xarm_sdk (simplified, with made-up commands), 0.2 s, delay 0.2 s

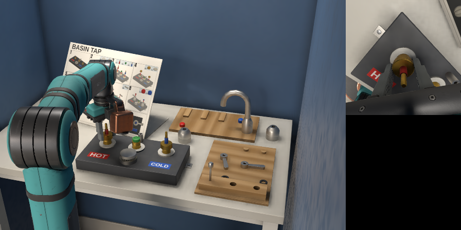R 595 143 78, 0 0 -100, 86 -52 0, 37. Camera -547 -460 837, 84 27 -47, 30 -95 0
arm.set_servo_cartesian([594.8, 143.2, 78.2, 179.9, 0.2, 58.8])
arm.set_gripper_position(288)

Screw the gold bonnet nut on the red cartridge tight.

arm.set_servo_cartesian([594.2, 142.7, 77.9, 179.9, 0.3, 28.2])
arm.set_gripper_position(0)
